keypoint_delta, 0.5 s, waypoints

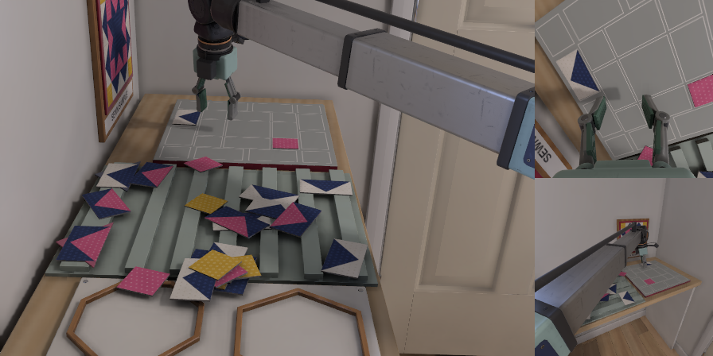R -87 444 1229, 2 98 21, 91 7 -40, 58. Base. Camera 510, 2 44 90, 100 -4 0

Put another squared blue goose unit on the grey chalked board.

R584497379581499527519493456 B500500500
